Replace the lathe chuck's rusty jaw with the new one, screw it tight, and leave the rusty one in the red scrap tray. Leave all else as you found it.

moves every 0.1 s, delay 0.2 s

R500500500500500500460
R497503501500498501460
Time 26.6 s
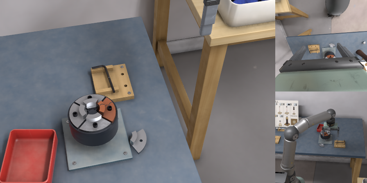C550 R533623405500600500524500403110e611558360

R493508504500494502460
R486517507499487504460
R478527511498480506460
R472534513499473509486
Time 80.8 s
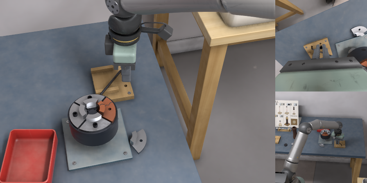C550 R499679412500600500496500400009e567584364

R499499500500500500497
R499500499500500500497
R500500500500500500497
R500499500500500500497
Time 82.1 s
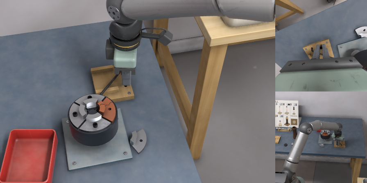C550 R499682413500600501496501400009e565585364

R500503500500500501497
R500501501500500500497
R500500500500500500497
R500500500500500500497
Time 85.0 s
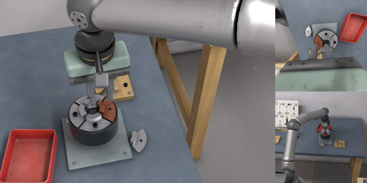C550 R487657377500600500403500476024e568582339

hold
R500500500
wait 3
R500504500
R500508500
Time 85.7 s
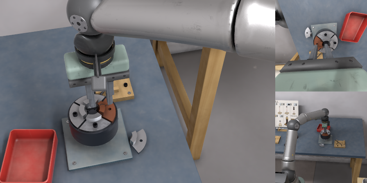C550 R487658377500600500402500478024e567582339

R500511500
R501512500
R500510500501500501500
R500506499
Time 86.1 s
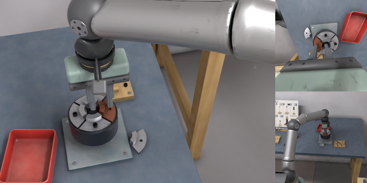C550 R487661377500600500403500478024e566583339

R500503500
hold
R500500500
R500499499499500500483
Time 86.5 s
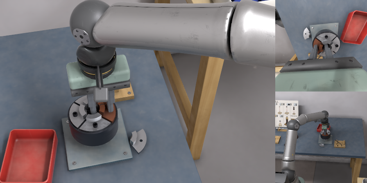C550 R487664377500600501403500478024e566583338

hold
hold
R500500500
hold
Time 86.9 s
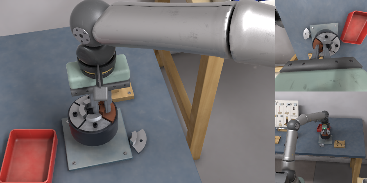C550 R487664377500600500403500478012e566583339

hold
R500495500
R500489500
R500485500
R498484499
R490481495
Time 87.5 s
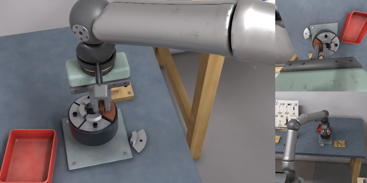C550 R487661377499600500403499478012e567583339

R479480490501501502500
R466488483501501503500
R456498478500501504500
R453509478500501504500
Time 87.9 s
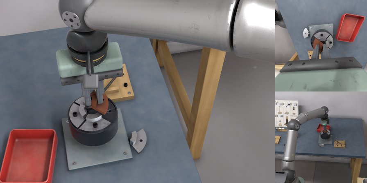C550 R484654375499600500402499478012e566584339

R455516478500501504500
R458525480500500504500
R463532482499500504500
R473535487
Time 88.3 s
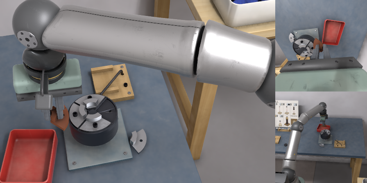C550 R462656365493600501402494480012e554598341

R484533493500500502500
R492525497
R497515498500500501500
R499507500
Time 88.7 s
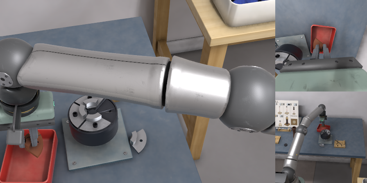C550 R450671359490599501403490480012e545614343

hold
hold
R500507500
R500514500
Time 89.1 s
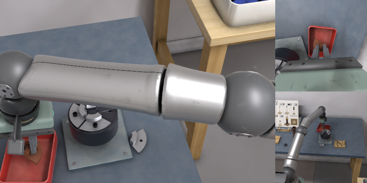C550 R449675359489599501403489480012e545615343

R501520500
R501521501
R500517500
R500510499
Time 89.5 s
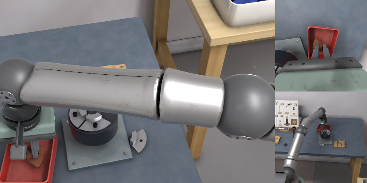C550 R449679359489599501403489480012e545616342

R500504499
R500501500
hold
hold
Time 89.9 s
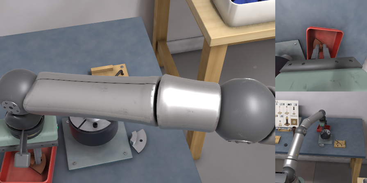C550 R449686359489599501403489480012e544617341

R500499500499501500512
hold
R500500500500500500500
hold
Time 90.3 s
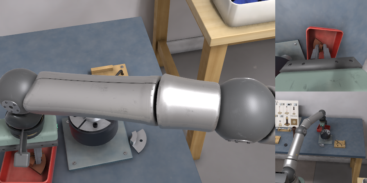C550 R449686359489599500402489481024e544617341

R500499500
R501494500
R502487500
R502480500
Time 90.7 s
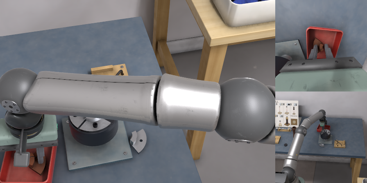C550 R449685359489599500403489480024e544617341

R503473500e504491498
R507464501500501500500
R511455501
R515450504500502500500
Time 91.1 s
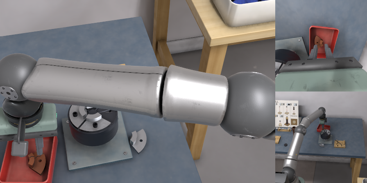C550 R451675359489599500402489481024e546614341

R518451504499503500500
R523454505499503500500
R528457507499503500500
R534461509499505500500
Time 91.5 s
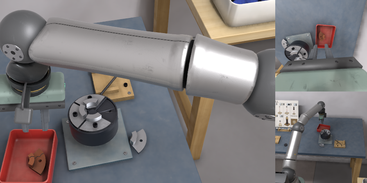C550 R458653360488599500402488484024e552602340

R538467511499506500500
R543476512499507500500
R547486514498508500500e540465492
R548499515498509500500
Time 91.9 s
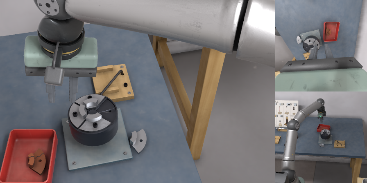C550 R474637365487599499401487492024e565584338

R545513514498509500500
R540526513498508500500
R534536511499507500500
R525544508499506500500
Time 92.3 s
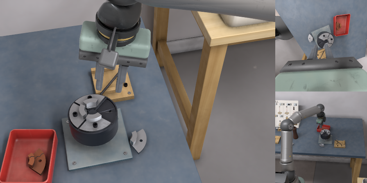C550 R494639371486599497401486506024e583570335

R517549506499504500500
R510551504500503500500
R505550503500502500500
R501545501499501500500
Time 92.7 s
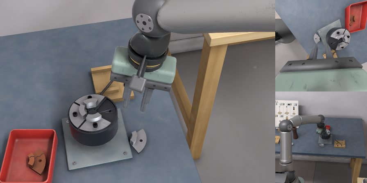C550 R504659374485599497402486514024e588567336

R499538501500501500500
R498526499500501500500
R498516499
R499507500
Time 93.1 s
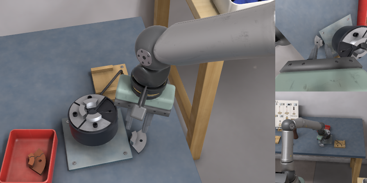C550 R505678374486599497402486516024e580572336

hold
hold
hold
R500500500
hold
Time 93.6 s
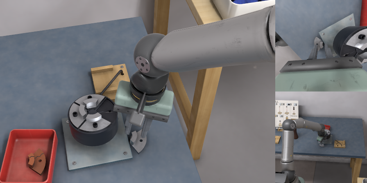C550 R504681374485599497402486516024e578574336

hold
R498506500
R497512500
R497514500
R499512501
R500507501
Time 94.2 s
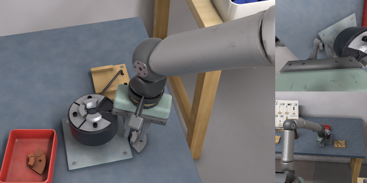C550 R504684374485599497402486516024e576575336

hold
hold
R499500499500500500483
hold
R500500500
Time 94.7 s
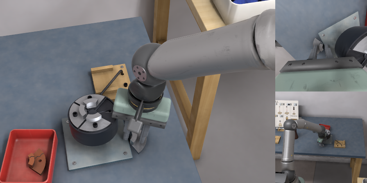C550 R503687374485599497402486516024e574576336

hold
hold
hold
R500495500
R500488500
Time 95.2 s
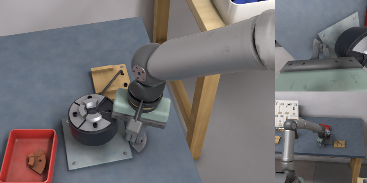C550 R503687374485599497402486516013e574576336

R500477500500499499500
R499467500
R498457501501498499500
R496450501501497498500
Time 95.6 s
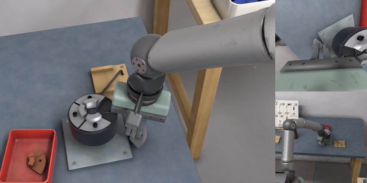C550 R503679374486599497402487515012e576575336

R494448501500497497500e510494499
R491448501500496497500
R489449501501493496500
R485451503501490494500
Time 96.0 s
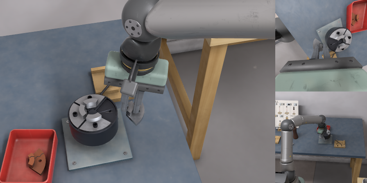C550 R502660375489599497401489512012e583570336

R477460503500486490500
R472475503500482488500
R476508504500485490500
R485537503499490494500
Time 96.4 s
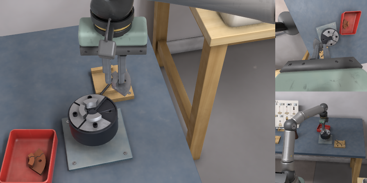C550 R493637376502600497400501493012e577574339

R492545501499494496500
R496540501
R499528500500499500500
R500517500500499500500
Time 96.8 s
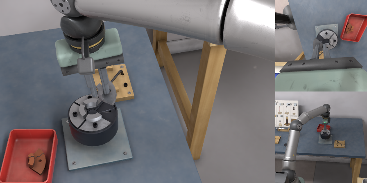C550 R487651377512599497403511479012e564585343

R500507499
R500502500
hold
hold
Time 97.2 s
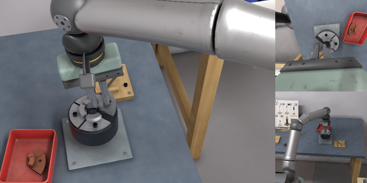C550 R487658377512599497403511478012e562587342

hold
R500503500499500503500
R499507500498500507500
R500508500498500508500
R500507500499500507500
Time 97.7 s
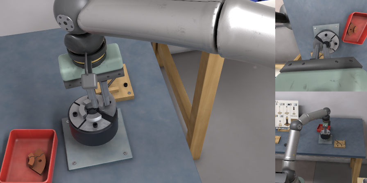C550 R487659377508600496403507478012e563587342

R500506499499500504500
R500504500
R500503501
R499501500
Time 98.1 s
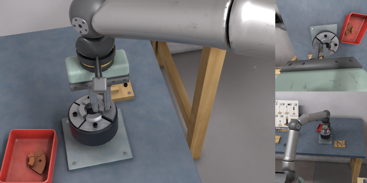C550 R487662377500600494402498478012e566583342

hold
R499500500500500501500
R500501500499500504500
R500500500499500506500
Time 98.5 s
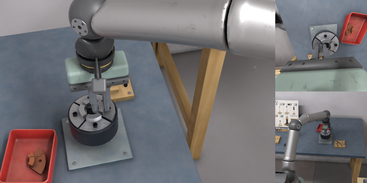C550 R486663377500600494402498478012e566583342

R501500500499500506500
R501500500499500505500
R500500501499500503500
R500500500
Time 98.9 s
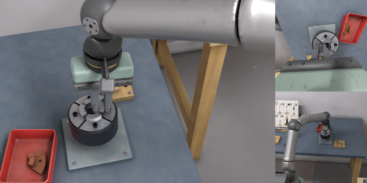C550 R487663377491599493403490478012e569580342

hold
hold
R500501500500500500510
hold
hold
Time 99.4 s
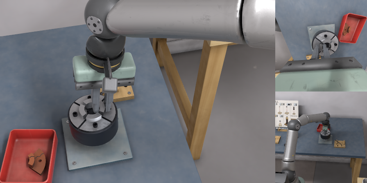C550 R487663377490599492403488478012e570579342

hold
R500496500
R500490500e501499497
R501485504500495500495
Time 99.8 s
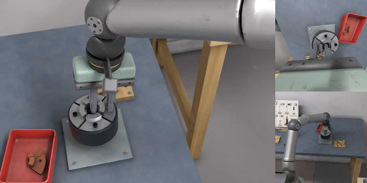C550 R487663377490599492403488478022e570579342

R504483511502487500500
R508488524504476500500
R512500535505465499500
R513512542505459499500
